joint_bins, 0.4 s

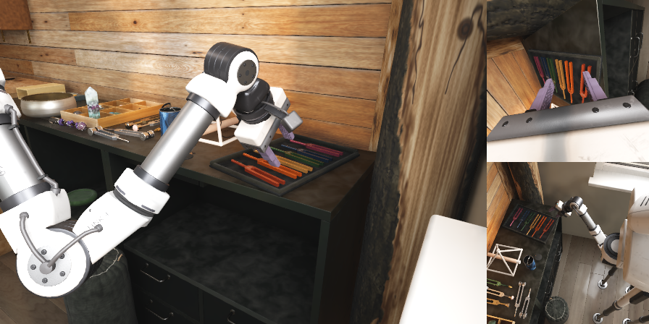R joints 97 29 -53 124 -135 97 77, 630 -327 896, 66 -7 -75, -75 4 -66, 56. Torso joints 644. Camera 59 -617 1118, 77 51 -37, 56 -83 1

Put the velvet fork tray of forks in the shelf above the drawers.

128 128 128 128 129 130 130 130 128
